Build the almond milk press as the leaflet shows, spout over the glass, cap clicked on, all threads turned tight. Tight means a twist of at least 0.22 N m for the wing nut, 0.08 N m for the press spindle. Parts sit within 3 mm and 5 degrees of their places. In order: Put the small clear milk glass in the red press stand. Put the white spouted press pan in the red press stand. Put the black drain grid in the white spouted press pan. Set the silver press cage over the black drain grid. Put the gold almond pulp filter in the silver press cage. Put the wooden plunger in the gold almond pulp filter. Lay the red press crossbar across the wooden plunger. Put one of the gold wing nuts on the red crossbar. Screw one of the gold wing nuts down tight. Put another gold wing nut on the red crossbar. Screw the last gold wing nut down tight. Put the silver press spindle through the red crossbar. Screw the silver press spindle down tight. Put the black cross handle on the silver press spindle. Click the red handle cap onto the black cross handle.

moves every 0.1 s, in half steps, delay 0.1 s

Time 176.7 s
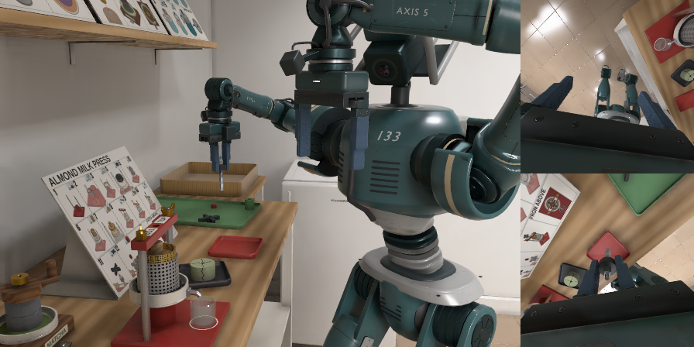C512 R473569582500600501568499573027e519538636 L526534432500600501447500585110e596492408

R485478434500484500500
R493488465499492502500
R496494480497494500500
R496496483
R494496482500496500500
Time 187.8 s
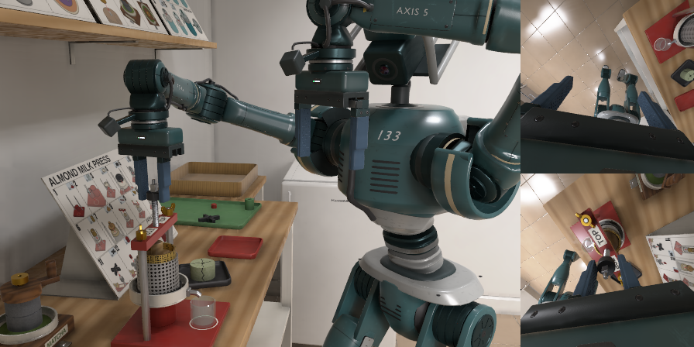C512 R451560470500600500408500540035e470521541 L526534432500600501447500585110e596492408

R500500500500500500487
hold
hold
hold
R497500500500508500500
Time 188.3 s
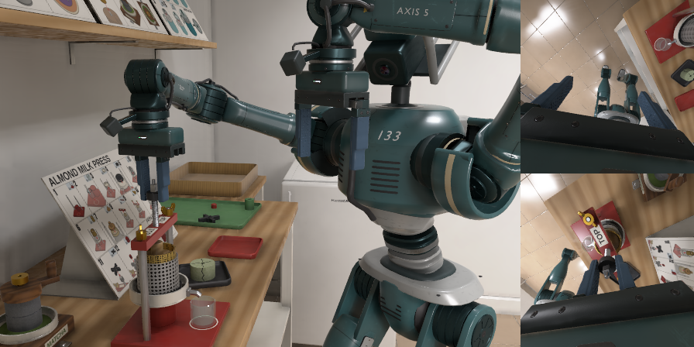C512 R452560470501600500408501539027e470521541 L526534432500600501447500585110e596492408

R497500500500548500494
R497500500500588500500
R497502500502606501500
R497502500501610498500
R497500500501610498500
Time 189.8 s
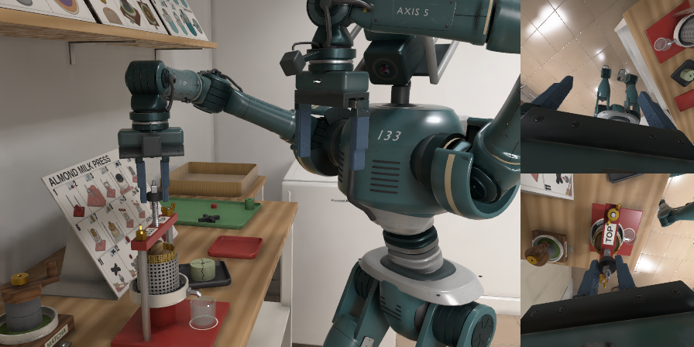C512 R452560470500600499599500511027e472514542 L526535432500600501447500585110e596492408

R499500502501610498500
R499500502503610497500e510484495
R499500502503608497500
R499500502501610498500
R499500502500610500500
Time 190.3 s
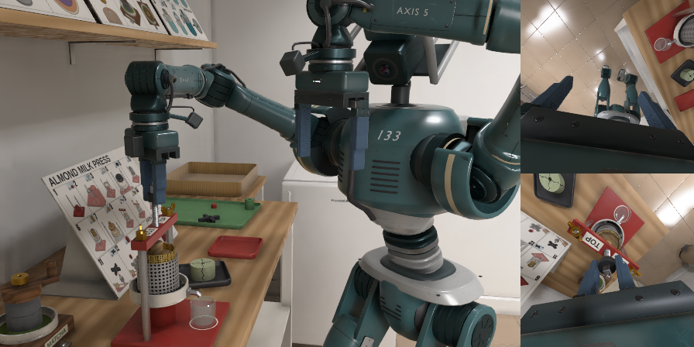C512 R452560470500600500559500419027e474510541 L526535432500600501447500585110e596492408

R499500502501608498500
R499500502501608498500e511482496
R497500500500608500500
R498500499501608498500
R498500499501608498500
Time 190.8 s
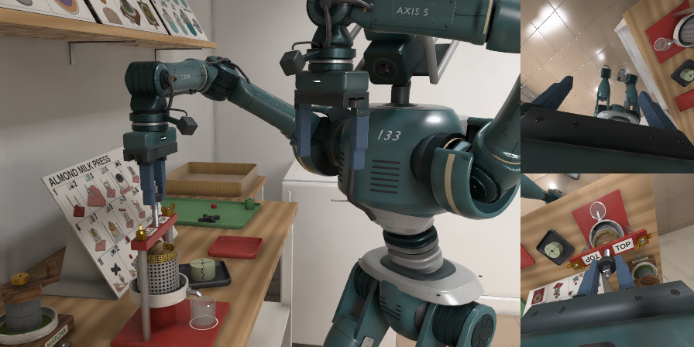C512 R452561470500600500460500409027e476506541 L526534432500600501447500585110e596491408

R498500499501608498500
R498500499501608498500
R498500499501600498500e518480492
R498500499501562498500
hold
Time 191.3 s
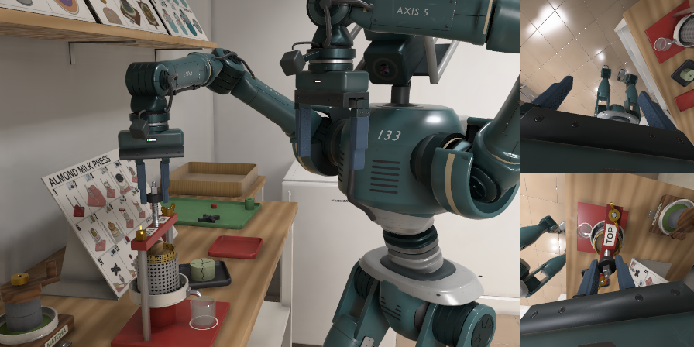C512 R452561470500600499401500486027e480502540 L526534432500600501447500585110e596491408

R498500499500504500500
hold
hold
R498500499500498500510
R498500499500498500508
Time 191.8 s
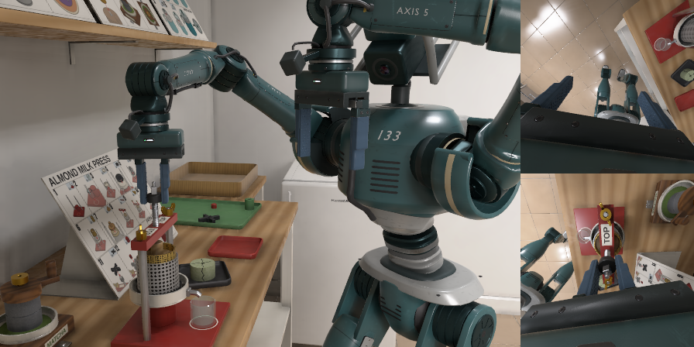C512 R452561470500600500400500496027e480501539 L526534432500600501447500585110e596492408

hold
hold
R500500500500492500500
R500500500500454500500
R500500500500412500500
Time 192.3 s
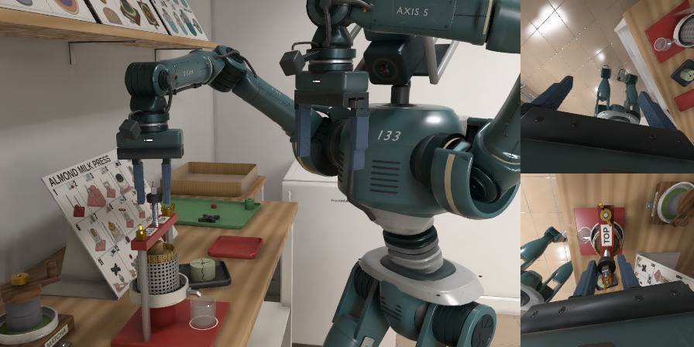C512 R451561470500600500400500493035e480501539 L526534432500600501447500585110e596492408

R499500502499394502500
R499500502499390502500
R502500501500392500500
R500500500499392502500
R500500500499390502500
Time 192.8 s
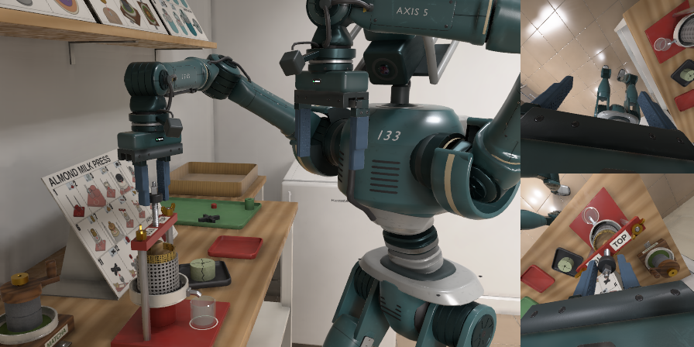C512 R451561470501600500447500415035e477506541 L526534432500600501447500585110e596492408

R500500500499390502500e493512502
R500500500499392502500
R500500500499392502500
R500500500499390502500
R500502500500392500500
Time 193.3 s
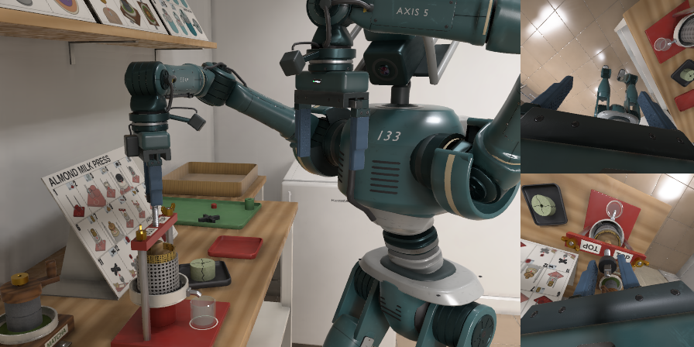C512 R451561470500600500547500412035e474510542 L526535432500600501447500585110e596492408

R500500500500392500500
R500500500499390502500e496508502
R500500500499390502500
R500500500499390502500
R500500500499392502500
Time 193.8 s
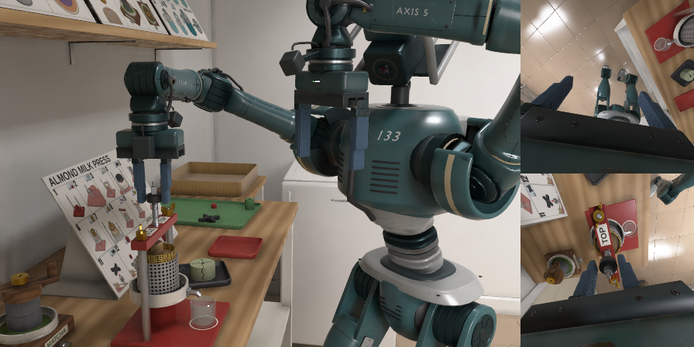C512 R451561470500600500600500496035e472514542 L526534432500600501447500585110e596492408

R500500500499392502500
R500500500500390500500
R500500500500392500500e498506499
R500500500499392502500
R500500500499392502500
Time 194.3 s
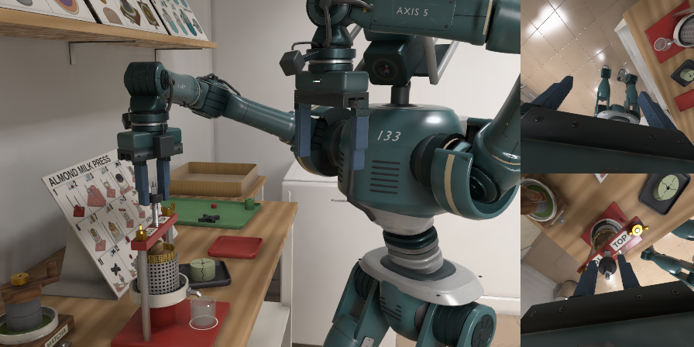C512 R451561470500600500554500584035e471517542 L526534432500600501447500585110e596492408

R500502500500390500500
R500500500500390500500
R500500500499392502500
R500500500499398502500
R500500500500438500500
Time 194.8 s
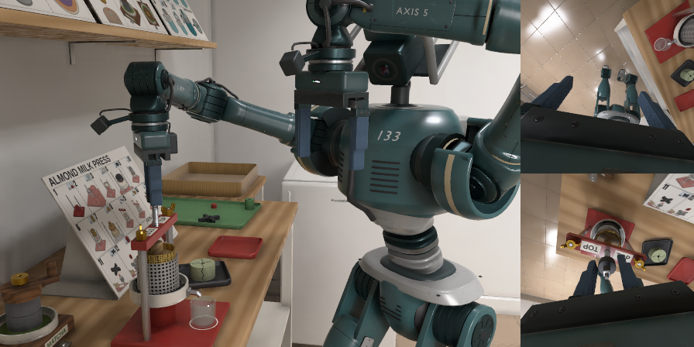C512 R451561470500600500454500589035e470520541 L526535432500600501447500585110e596492408

R500500500500480500500
R500500500
R500500500500500500487
hold
hold
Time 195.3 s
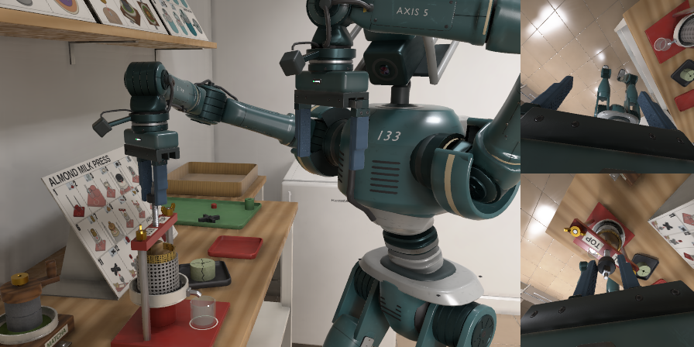C512 R451561470500600500431500573035e469521541 L526534432500600501447500585110e596492408

hold
R499500502500508500500e502492501
R499500502500546500494e503488503
R499500502501588498500
R499500502501606498500
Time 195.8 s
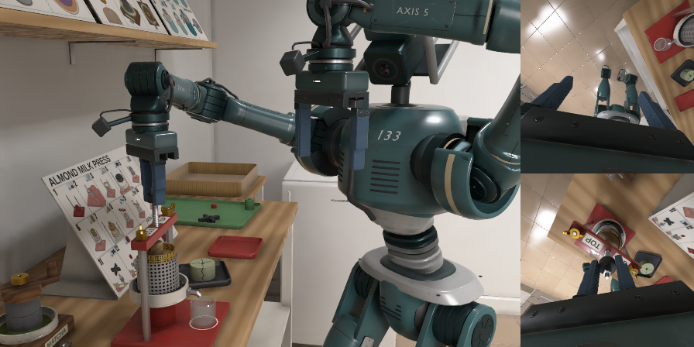C512 R452561470500600500443501582027e470520541 L526535432500600501447500585110e596492408

R499500502501608498500
R499500502503610500500
R499500502503610500500
R499500502501608498500
R499500502501610498500e506484500
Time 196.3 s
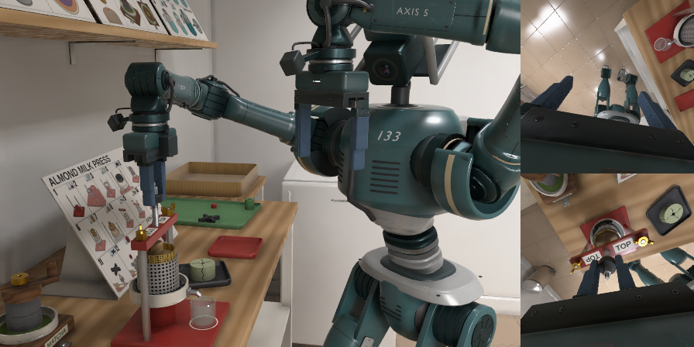C512 R452561470500600500541500591027e470518542 L526534432500600501447500585110e596492408

R499500502501608498500
R499500502501608498500
R497500500501610498500
R497500500503610497500
R497500500503610497500
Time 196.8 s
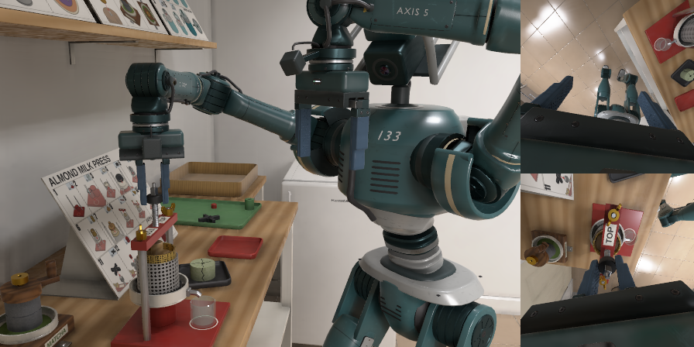C512 R452561470500600499599500511027e472515542 L526534432500600501447500585110e596492408

R497500500501608498500e508482499
R497500500500608500500
R497500500501608498500
R497500500501610498500
R497500500500608500500
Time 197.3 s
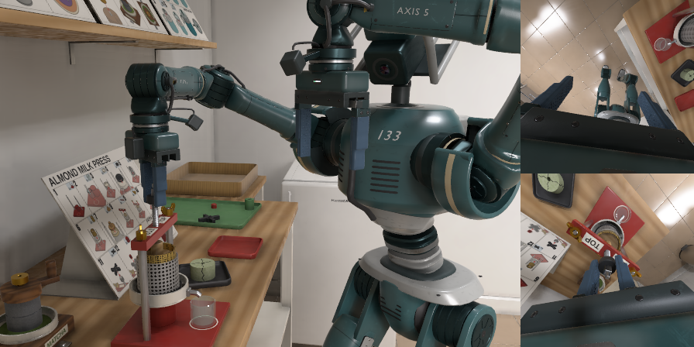C512 R452561470500600500559500419027e473511542 L526534432500600501447500585110e596491408

R497500500500608500500
R497500500501608498500e512480495
R497500500501608498500
R497500500503608500500
R497500500503610500500
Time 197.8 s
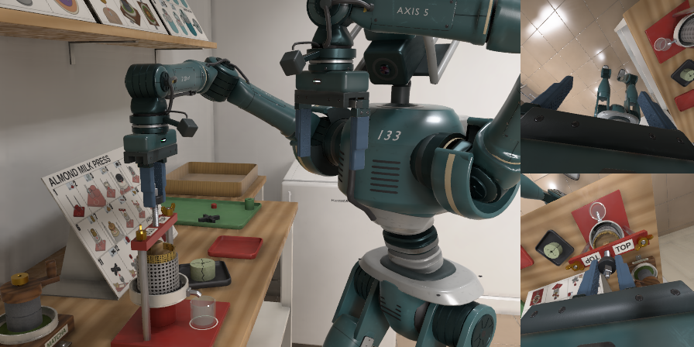C512 R452561470500600499460500408027e476507541 L526534432500600501447500585110e596491408

R497500500501610498500
R497500500501610498500
R497500500501602498500
R497500500501562498500
R499500502501522498500
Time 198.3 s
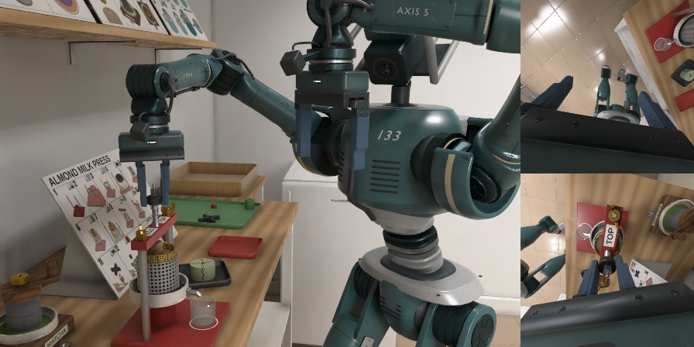C512 R452562470500600499401500486027e479503540 L526534432500600501447500585110e596491408

hold
hold
R497500500500498500510
R497500500500498500508
hold
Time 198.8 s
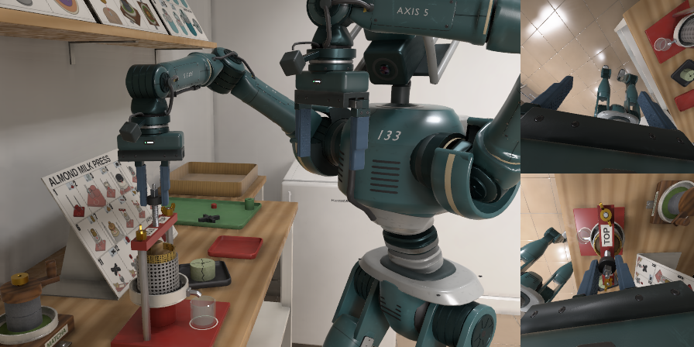C512 R452562470500600500400500496029e479502540 L526534432500600501447500585110e596491408

R503500500501500498500
R503500500501498498500
R501500498500484500500
R500500500500464500500
R499500502500432500500
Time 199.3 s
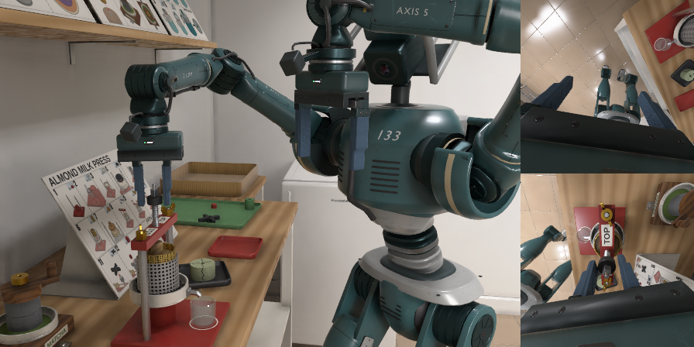C512 R452562470500600500400500490035e479503540 L526535432500600501447500585110e596491408

R500500500499406502500e493510505
R500500500499396502500
R501500498499396502500
R500500500499394502500
R499500502500394500500
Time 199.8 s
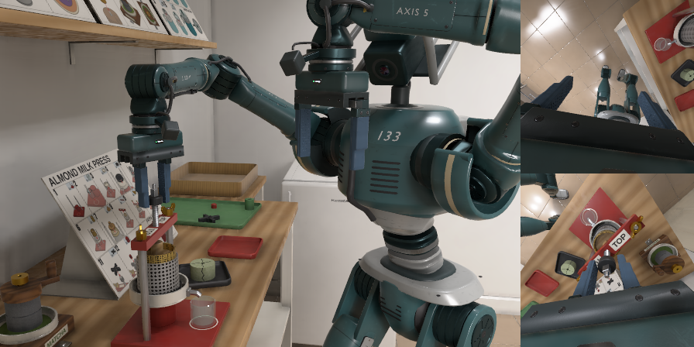C512 R452562470500600500441500419035e477506541 L526534432500600501447500585110e596492408

R499500502500394500500
R500502500499396502500
R500500500499396502500e495508503
R500500500499394502500
R501500498499394502500
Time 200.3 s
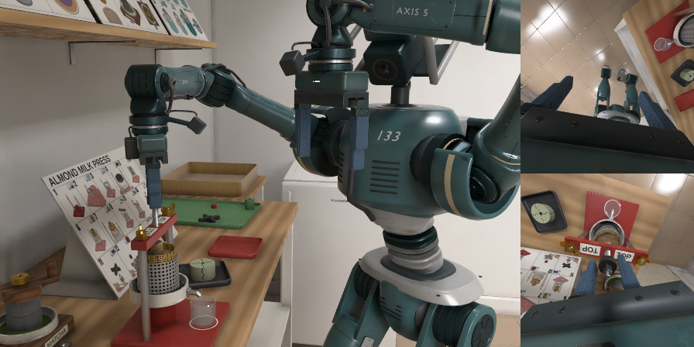C512 R451562470500600500537500407035e474510542 L526534432500600501447500585110e596492408

R500500500500394500500
R500500500500394500500
R500500500499396502500
R500500500499394502500
R500500500499394502500e497506500
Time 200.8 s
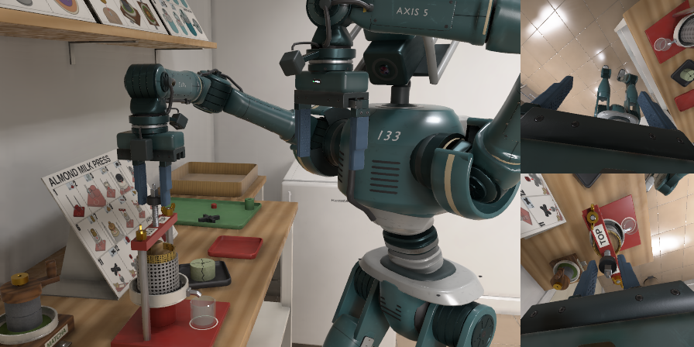C512 R452562470500600500598500483035e472514542 L526535432500600501447500585110e596492408

R500500500500396500500
R500500500500394500500
R500502500499394502500
R500500500499394502500
R499500502500394500500
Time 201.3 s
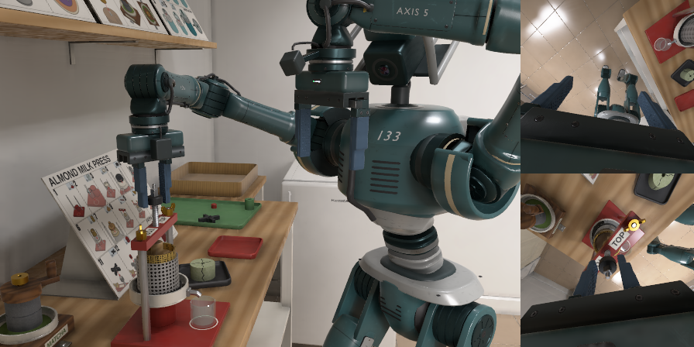C512 R452562470500600500567500574035e471517542 L526535432500600501447500585110e596492408

R500500500500394500500e498506499
R500500500499394502500
R500500500499394502500
R500500500500394500500
R500500500500402500500
